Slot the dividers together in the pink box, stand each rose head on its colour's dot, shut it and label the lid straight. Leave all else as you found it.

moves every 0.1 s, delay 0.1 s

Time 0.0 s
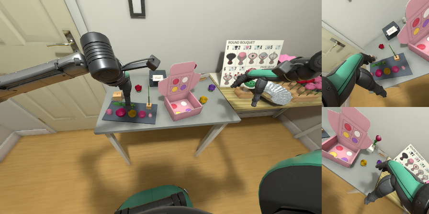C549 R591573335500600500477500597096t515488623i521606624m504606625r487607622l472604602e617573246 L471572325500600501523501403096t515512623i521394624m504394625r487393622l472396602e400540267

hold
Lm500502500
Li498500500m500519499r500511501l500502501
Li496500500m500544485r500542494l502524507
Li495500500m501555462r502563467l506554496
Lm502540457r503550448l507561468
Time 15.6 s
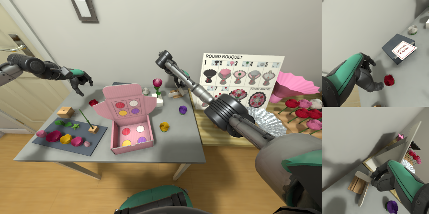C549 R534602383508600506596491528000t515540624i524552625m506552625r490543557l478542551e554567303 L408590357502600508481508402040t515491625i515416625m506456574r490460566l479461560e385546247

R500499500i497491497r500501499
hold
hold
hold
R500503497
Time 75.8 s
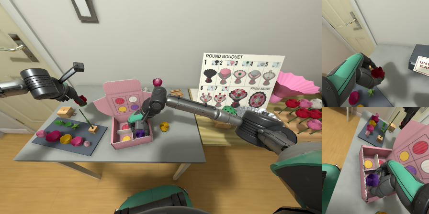C549 R481612310513598484407517533026t515518624i515576625m506543574r490540566l479539560e580574294 L410588336507597525579510439015t515474625i516433626m506456571r490459563l479461557e381522239

Lm500500501
Lr500500501
Rt500501500
hold
Lm500500501
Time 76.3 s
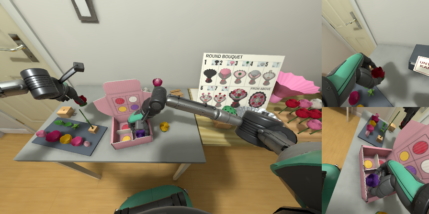C549 R481612310513598484407517533028t514517624i515576625m506543574r490540566l479539560e580574294 L410588336507597525579510439015t515474625i516433626m506456572r490459565l478461558e381522239

R500498500
R500492500
R500483500
R501473501500499501500
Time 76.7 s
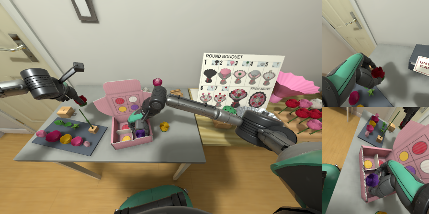C549 R481610310513598484407517534027t515518624i515576625m506543574r490540566l479539560e580573295 L410588336507597525579510439015t515474625i516433626m506457573r490459565l478461558e381522239

R504467502500499502500 L500498500
R520468506500499507500 L501490499500499501500
R538475511500498513500 L504480496500498502500e501491499
R552489515501497517500 L514469487499496503500e503484499
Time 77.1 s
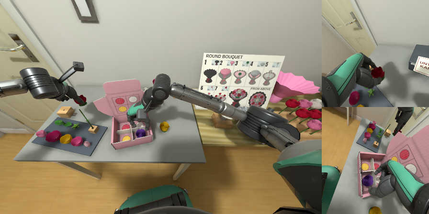C549 R484599311509598485406513532027t515518624i515576625m506543574r490540566l479539560e584570295 L410587336507597525579510439015t515474625i516433626m506457573r490459565l478461558e381522239

R555501516501497518500 L524463479499494503500
R549512515499497515500 L530463471498494503500
R539516514498497512500 L532466468498494503500
R525518510499498508500 L536476464498494503500e509483509
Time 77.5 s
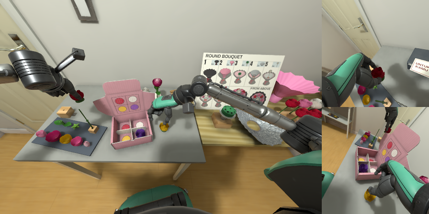C549 R505599318485598485404489527027t515518624i515576625m506543574r490540566l479539560e610562278 L419572327501597524583513445015t515474625i516433626m506457573r490459565l478461558e383514239

R513516505500499506500 L540488463498494503500e514483517
R505510501 L544504467498495503500e519486527
L545520474498496503500e526492538
L544533485498497503500e534500547
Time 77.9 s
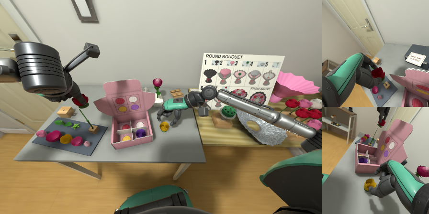C549 R510604320478596485405482526027t515518624i515576625m506543574r490540566l479539560e613562274 L436570313495597522586515452015t515474625i516433626m506457573r490459565l478461558e390509250

L542540496499497503500e540508551
L538544507500497503500e543516550
L533543515500497503500e543521543
L526541518499497502500e539524534
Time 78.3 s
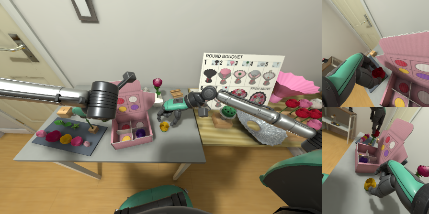C549 R510604320478596484405483526027t515518624i515576625m506543574r490540566l479539560e612562274 L452586313490597521588519456015t515474625i516433626m506457573r490459565l478461558e407514269

L520536518499498501500
L512527514498499499500
L506518508498500498500
L502508503
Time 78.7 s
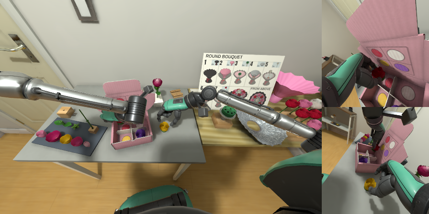C549 R510604320478596484405483526027t515518624i515576625m506543574r490540566l479539560e612562274 L459600319488598518589519458015t515474625i516433626m506457573r490459565l478461558e415522276

hold
hold
hold
L500500500
Rt500494500i500506500 L500502500501501499500
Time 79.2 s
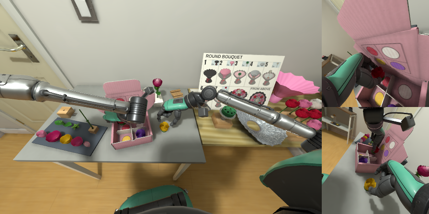C549 R510604320478596484405483526027t515518624i515576625m506543574r490540566l479539560e612562274 L460601320489598518589518457015t515474625i516433626m506457573r490459565l478461558e415522277

Rt500492500i500508500 L500507499504501498500
R498503501 L499512498506501497500
R494508503 L499518498506501497500
R492513504 L499519498505501497500e500508501
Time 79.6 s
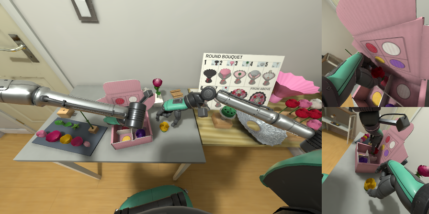C549 R509606320478596484405483526038t514510624i515584625m506543574r490540566l479539560e611563275 L460605320492597524589518457015t515474625i516433626m506457573r490459565l478461558e414525276

R494516503 L500517499
R497516501 L500512500
R499513500 L501510500
R500509499 L500506500
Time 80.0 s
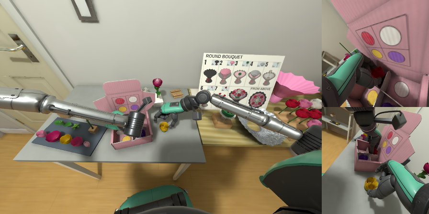C549 R508612321478596484405483526039t514510624i515584625m506543574r490540566l479539560e609567275 L460611320494596527589517457015t515474625i516433626m506457573r490459565l478461558e415528277

L500503499
hold
hold
Rt501505500i500497500
Rt501510500i500491500 Lt500501500i499500500l501500501
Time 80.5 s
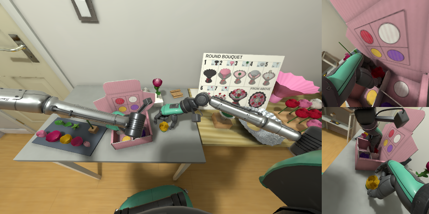C549 R508613321478596484405483526039t514510624i515584625m506543574r490540566l479539560e609567275 L460611320493596526589518457015t515474625i516433626m506457573r490459565l478461558e415528277

Rt500513500i500488500 Lt500505500i500495500m500500501r500501501
Rt500511500i500488500 Lt500508500i500492500l500500501
Rt500503500i500496500m500500499l500500499 Lt500507499i500492499m500500501
Rt500503499i500496499m500500497r500501498l500500498
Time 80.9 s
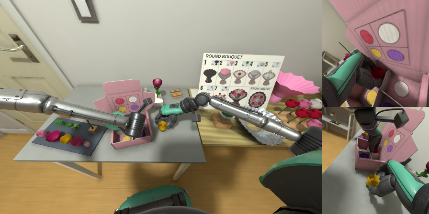C549 R508613321478596484405483526021t515522625i515572626m506543574r490540566l479539560e609567275 L460611320493596526589518457024t515481625i515426626m506457574r490460566l479461559e415528277

Rt500504499i500495499r500500497l501500497 Li500498500
Rm500500497
Ri501496500m500500498r499500497l500501498 Li500501500r501499501
Rm500501498 Lt500500501
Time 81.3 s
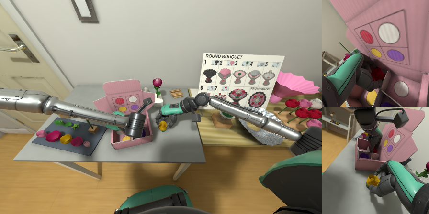C549 R508613321478596484405483526018t515523624i515570625m506543570r491540563l479539557e609567275 L460611320493596526589518457028t515483624i515423626m506457574r490460566l478461559e415528277

Rt500504500r500501498l500501499
Ri500496499r500501499 Lt500499500
L499501499
Rt500504499 L499495499
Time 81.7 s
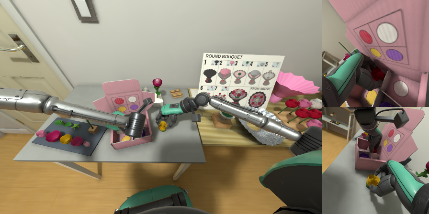C549 R508613321478596484405483526017t515524624i515569625m506544569r490541561l479540555e609567275 L460611320493596526589518457028t515483625i515424625m506457574r491459567l478461559e415528277

Ri500496500 L499486500
L500474499r499500499
R500498500 L499466496e493480493
R499490500e501494503 L491460488e484475486
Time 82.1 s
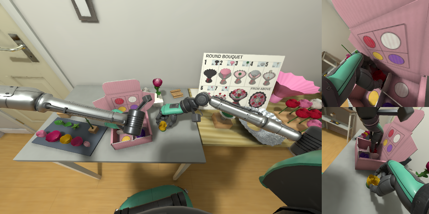C549 R508613321478596484405483526016t515525624i515568625m507544569r490541561l479540555e609567275 L460604319494596526589517457027t515482624i515424625m506457574r490459566l478461559e413523275

R497479498500500499500 L483458482500501500500e474472478
R489466493501501499500t500502500i500498499m500500501r500500501 L474457479499502500500
R481459488501501498500r500500502l500500501 L469458481498502499500
R471456485501501498500t500501500i500498500m500500502 L464460490499504497500
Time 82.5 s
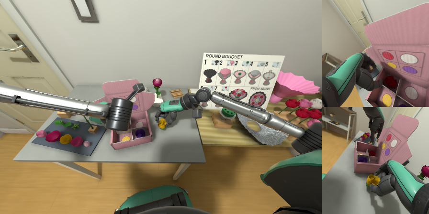C549 R506605320479597485405483526016t515525624i515568625m507544569r490541561l479540555e609564277 L454590313495596527588517456027t515482624i515424625m506457574r490459566l478461559e404515268

R463461482500501498500l500499502 L460464500500505496500
R454475481500502500500t500503500 L457471513502506495500e461498444
R449490481501503501500m500500501 L456479523502507495500
R447504481501503502500r500499501 L456492530502506497500
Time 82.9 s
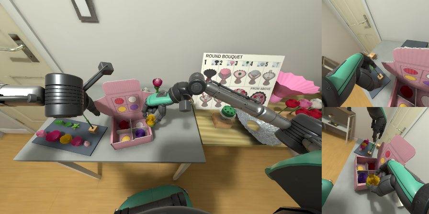C549 R492590313480597486405485528017t515525624i515569626m507544570r490541563l478539557e601566285 L438575312502596527586513450027t515482624i515424625m506457574r490459566l478461559e387511247

R448512482500503502500 L458504533501505500500
R453518486499503502500m500500501 L463519533502504501500
R461520489499502501500r500500501 L467529531502504500500e496513498
R474519492499501501500 L472532527502504498500e497512500
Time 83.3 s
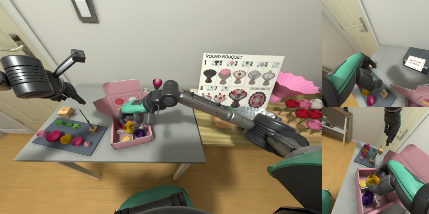C549 R469595306478597487407483533016t515525625i515569626m507544571r490540564l478539558e581577291 L420577327506596529581512443027t515482624i515424625m506457574r490459566l478461559e381518236

R486515495m500500501l501500501 L477529522502504497500e498511501
R495509498500501501500 L484522516502503498500
L490515511501502499500
L496507506
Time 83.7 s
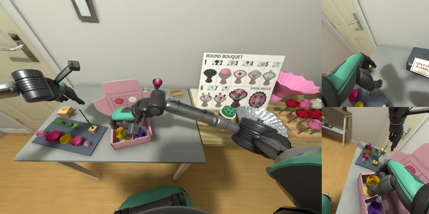C549 R463600304477596486407483534016t515525625i515569626m507543572r490540564l479539558e578579291 L412586334510595530579511439027t515482624i515424625m506457574r490459566l478461559e380521236

hold
hold
hold
hold
R502506501
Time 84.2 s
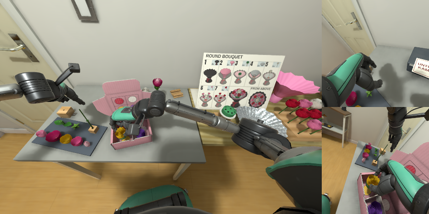C549 R463600304476596486408482534016t515525625i515569626m507543572r490540564l479539558e578579290 L410588336511595530578511439027t515482624i515424625m506457574r490459566l478461559e380521237

R502513503
R502518502
R501519501
R501517500
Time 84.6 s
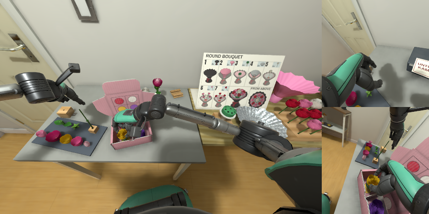C549 R464607305477596486408482534016t515525625i515569626m507543572r490540564l479539558e580581289 L410588336511595530578511439027t515482624i515424625m506457574r490459566l478461559e380521237

R500515500
R500510500
R500507499e501499500
R500504499
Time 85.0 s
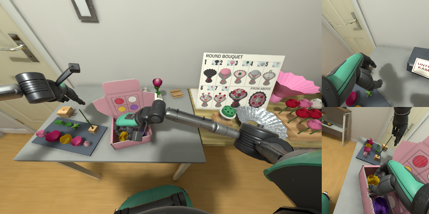C549 R464612305477596486408482534016t515525625i515569626m507543572r490540564l479539558e580582287 L411588336511595530578511439027t515482624i515424625m506457574r490459566l478461559e380521237

hold
R500500500
hold
Rm499500501
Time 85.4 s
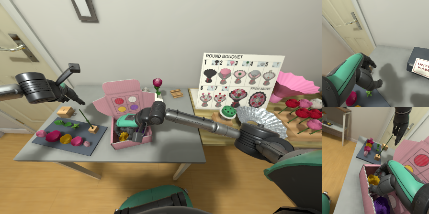C549 R464612305477596486408482534016t515525625i515569626m507543572r490540564l479539558e580582288 L410588336511595530578511439027t515482624i515424625m506457574r490459566l478461559e380521237

Rt500499500i500499500r500500501
Rt500495500i500504500m500500502l500500501
Rt500493500i500507500r500500501
Rt500494499i500506499m500500501r500500501
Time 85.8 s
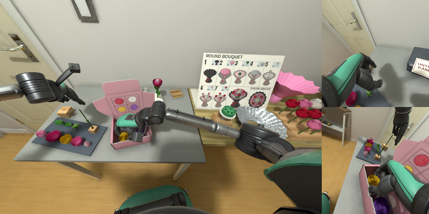C549 R464612305477596486408482534021t515521625i515572626m506543574r490540565l479539559e580582288 L411588336511595530578511439027t515482624i515424625m506457574r490459566l478461559e380521237

Rt500496499
Rt500498500
hold
Rt500501500
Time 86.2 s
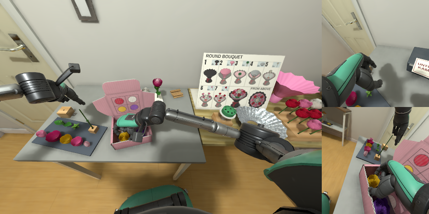C549 R464612305477596486408482534028t514516624i515577625m506543574r490540566l479539559e580582288 L411588336511595530578511439027t515482624i515424625m506457574r490459566l478461559e380521237

hold
hold
hold
R500498500
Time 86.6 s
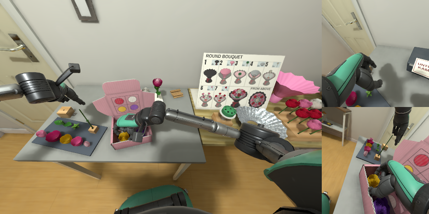C549 R464612305477596486408482534027t515518624i515577625m506543574r490540566l479539559e580582288 L410588336511595530578511439027t515482624i515424625m506457574r490459566l478461559e380521237

R500492500
R500483500
R502474501500500499500
R506467502501501498500
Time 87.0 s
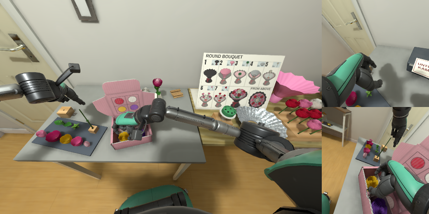C549 R464606305477596486408483534027t515518624i515577625m506543574r490540566l479539559e580580289 L410588336511595530578511439027t515482624i515424625m506457574r490459566l478461559e380521237

R516463506502504497500
R527461510504508495500
R535462514505510494500
R538463516506511494500
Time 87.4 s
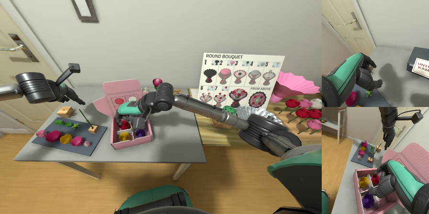C549 R472593308481598492410485541027t515518624i515577625m506543574r490540566l479539559e583575292 L411588336511595530578511439027t515482624i515424625m506457574r490459566l478461559e380521237

R538465518507511494500
R538466521508511493500
R537468525507510492500
R535470529507510491500
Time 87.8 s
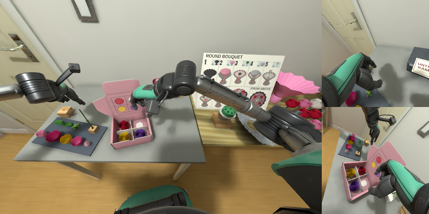C549 R490577318490599506417488554027t515518624i515577625m506543574r490540566l479539559e593564293 L410588336511595530578511439027t515482624i515424625m506457574r490459566l478461559e380521237

R530473536507510490500
R522477542507510489500
R509484548506510489500
R496492552504510490500e471487521 L499500500500500499500
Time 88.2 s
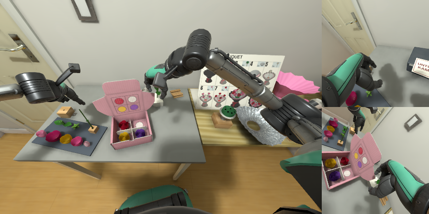C549 R499568334505599515424494565027t515518624i515577625m506543574r490540566l479539559e591557298 L410588336511595530578511439027t515482624i515424625m506457574r490459566l478461559e380521237

R484499553503509491500e463489522
R477504552502509492500e458491521
R473510549502508493500e454493519
R471513549502508493500
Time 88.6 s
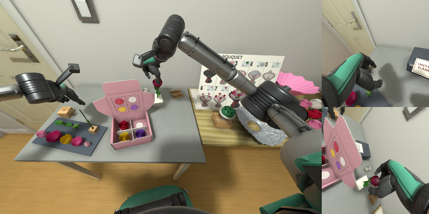C549 R492569355519597515432502574027t515518624i515577625m506543574r490540566l479539559e575553306 L410588336512595530578510439027t515482624i515424625m506457574r490459566l478461559e380522237

R472516548502507492500
R474520547503506491500
R479527545505505491500
R483534541506504491500
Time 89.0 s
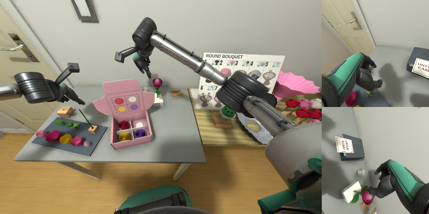C549 R483575372530594514439508579027t515518624i515577625m506543574r490540566l479539559e559550309 L410588336511595530578510439027t515482624i515424625m506457574r490459566l478461559e380522236

R488543533508503492500
R491548524509501494500
R495549514509500497500e490516494
R497544507508499499500e498516495
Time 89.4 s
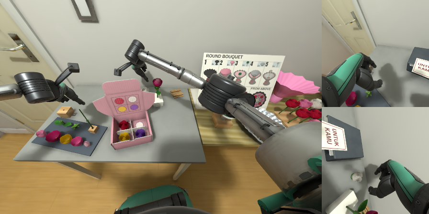C549 R479594385541588522443506582027t515518624i515577625m506543574r490540566l479539559e544553307 L410588336512595530578510439027t515482624i515424625m506457574r490459566l478461559e380522236

R498533502507499500500
R499523500504499500500
R499510500502499500500
R500504500501499500500
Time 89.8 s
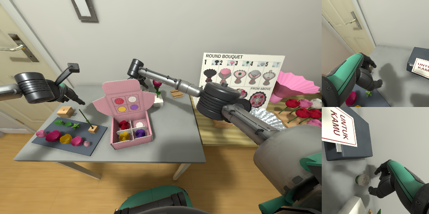C549 R479604386541587528443501582027t515518624i515577625m506543574r490540566l479539559e544557306 L410588336512595530578510439027t515482624i515424625m506457574r490459566l478461559e380522236

hold
hold
R501506499t500496500i500503500
R500513499t500492500i500507500
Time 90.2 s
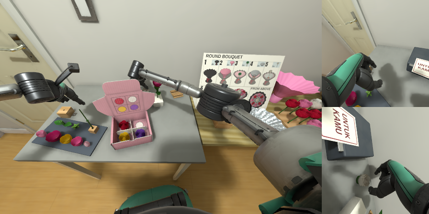C549 R479605386541587529442500582028t515517624i515577625m506543574r490540566l479539559e545558306 L410588336512595530578510439027t515482624i515424625m506457574r490459566l478461559e380522237

R500517499
R500516499
R500514500
R500511500
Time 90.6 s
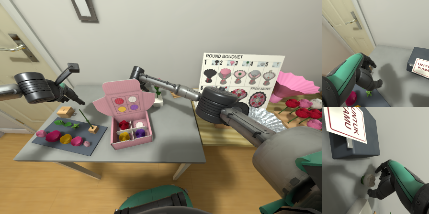C549 R479611386541587529442500582038t514510624i515583625m506543574r490540566l479539559e544560305 L410588336512595530578510439027t515482624i515424625m506457574r490459566l478461559e380522236

hold
R500502499
hold
hold
Rt500504500i500497500
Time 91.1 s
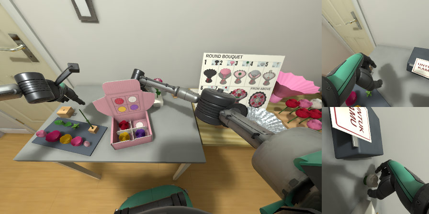C549 R479613385541587529442500582038t514510624i515583625m506543574r490540566l479539559e543561305 L410588336512595530578510439027t515482624i515424625m506457574r490459566l478461559e380522237

Rt500510500i500491500
Rt500513500i500487500
Rt500511500i500489500
Rt501503500i501497500m500500499r500500499l500500499
Rt501503500i501497500m500500497r500500497l500500498
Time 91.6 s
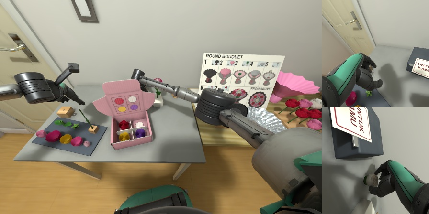C549 R479613385541587529442500582020t514522624i515572625m506543574r490540566l479539559e544561305 L410588336512595530578510439027t515482624i515424625m506457574r490459566l478461559e380522237

Rt501503499i501496499l500500497
Rm500500497r500500497
Rt500503499i500496499m500500497l501501498
Rr500501498
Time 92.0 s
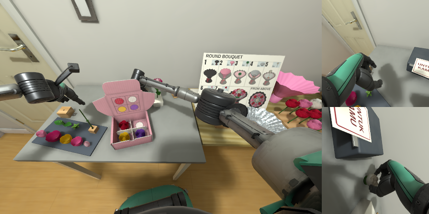C549 R479613385541587529442500582018t515524624i516570625m506543571r490540563l478539557e544561305 L410588336512595530578510439027t515482624i515424625m506457574r490459566l478461559e380522236

Rt500502500l500501499
Ri500498500
hold
Rt500503500
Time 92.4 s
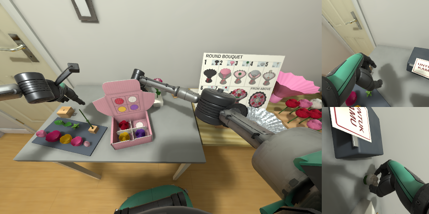C549 R479613385541587529442500582017t515524624i516569625m506543569r490541561l478540555e544561305 L410588336512595530578510439027t515482624i515424625m506457574r490459566l478461559e380522236

R500498500i500497500
R500489500500499500500
R500478499499498501500t500503500
R499463496495497501500i500496499
R498453493492497500500t500504499
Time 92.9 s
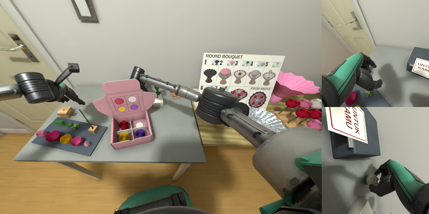C549 R478608385540587529441501580015t515525624i515568625m506543569r490541561l478540555e546558306 L410588336512595530578510439027t515482624i515424625m506457574r490459566l478461559e380522236

R498445489490498499500e501473508
R499445483491498499500t500502500i500498500e502473508
R505446477495496499500t500502500i500497500
R511450471499494500500
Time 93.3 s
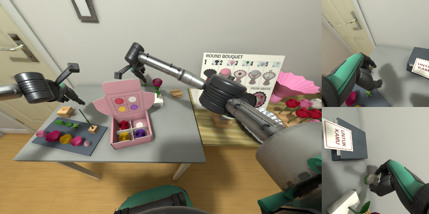C549 R478586379539590520437511577014t515526624i515568625m506543568r490541561l478540555e548549309 L410588336512595530578510439027t515482624i515424625m506457574r490459566l478461559e380522236

R518455466504490501500
R523461461507488503500m500500501r500500501l501500501
R527468456508487504500t500502500i500498500
R529475452508488504500m500500502l500499501
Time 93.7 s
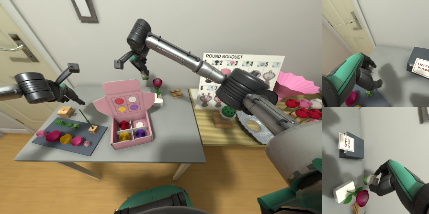C549 R485568366533589532427503568014t515526624i515567625m506543569r490541562l479540556e567549309 L410588336512595530578510439027t515482624i515424625m506457574r490459566l478461559e380522236

R529483449506490504500r500500501l500499501e551502486
R527491446503492504500m500501502r500499502l500499501
R521500445500495503500l500500501
R515510445498496503500m500500502l500500501
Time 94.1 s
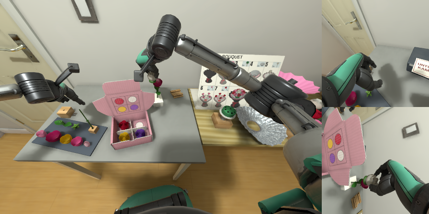C549 R495562349524587543419494558015t515526625i515568626m506543570r490541563l479539557e582550304 L410588336512595530578510439027t515482624i515424625m506457574r490459566l478461559e380522237

R503524450498495501500 L500500500
R491535458499494500500
R478543470502493498500
R471546481504491497500r500500501l501500501e484520501 L500500500
